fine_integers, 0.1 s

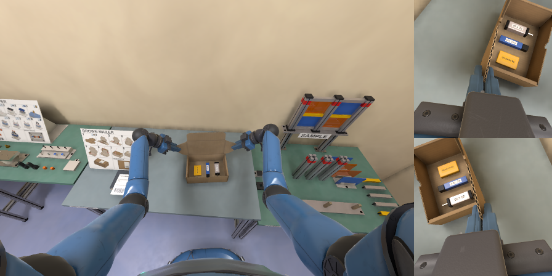R 643 -189 164, 19 65 -74, 97 -23 5, 6. L 645 134 164, 18 -65 -73, -97 -22 -5, 6. Base. Camera 110 -4 869, 65 -3 -76, -5 -100 0
64318,-18930,16363,-20166,-16330,-8328,625,64459,13369,16416,20032,-16419,8324,622,0,0,0

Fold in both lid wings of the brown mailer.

62621,-18606,16310,-21675,-14842,-9153,0,62831,13005,16262,21535,-14927,9154,0,-1,8,0
